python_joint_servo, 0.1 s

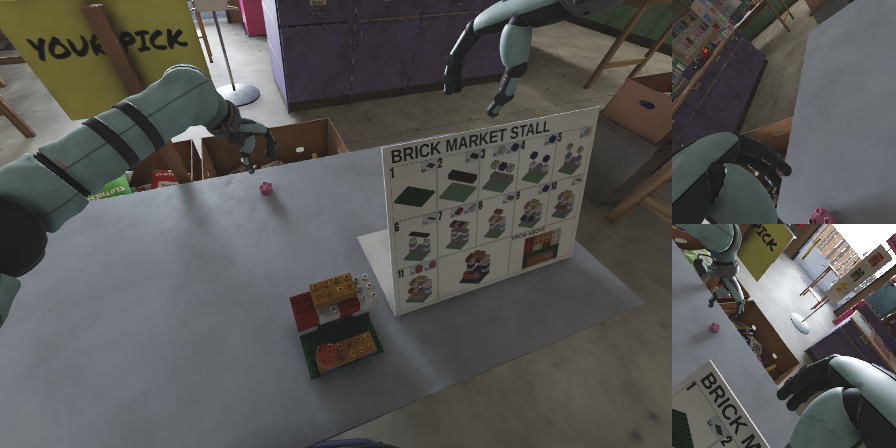R joints 89 68 -27 107 125 -120 73, 520 -198 1122, 0 0 -100, 91 42 0, 52, tips 13 7 104, 18 71 105, 3 71 105. L joints 87 42 -55 64 96 -72 25, 701 116 900, -2 0 -100, -83 56 2, 51, tips 13 -7 104, 18 -71 105, 3 -71 105. Torso joints 163. Base. Camera 201 -7 1272, 64 -6 -77, -7 -100 2
right.servo_j([1.553, 1.182, -0.477, 1.864, 2.190, -2.096, 1.272])
right.gripper.move(0.052)
right.move_thumb(0.013, 0.007, 0.104)
right.move_index(0.018, 0.071, 0.105)
right.move_middle(0.003, 0.071, 0.105)
left.servo_j([1.518, 0.733, -0.963, 1.125, 1.670, -1.264, 0.435])
left.gripper.move(0.051)
left.move_thumb(0.013, -0.007, 0.104)
left.move_index(0.018, -0.071, 0.105)
left.move_middle(0.003, -0.071, 0.105)
torso.move(0.163)
base.move(0.000, 0.000, 0.000)

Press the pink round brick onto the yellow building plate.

right.servo_j([1.553, 1.183, -0.477, 1.865, 2.191, -2.095, 1.272])
right.move_thumb(0.013, 0.008, 0.104)
left.servo_j([1.490, 0.662, -0.989, 1.000, 1.541, -1.159, 0.463])
left.gripper.move(0.052)
left.move_middle(0.003, -0.072, 0.105)
